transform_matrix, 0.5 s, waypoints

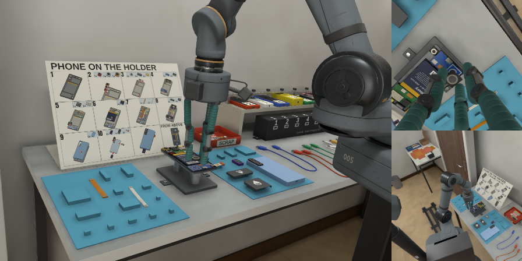R 374 -251 98, 1 -1 -100, -26 97 -1, 29. Base. Camera 647 439 390, -34 -89 -30, -94 32 10
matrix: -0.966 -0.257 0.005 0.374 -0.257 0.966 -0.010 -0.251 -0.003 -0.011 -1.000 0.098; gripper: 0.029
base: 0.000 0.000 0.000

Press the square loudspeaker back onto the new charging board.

matrix: -0.966 -0.257 0.013 0.374 -0.257 0.966 0.000 -0.252 -0.013 -0.003 -1.000 0.080; gripper: 0.027
base: -0.001 0.000 0.000
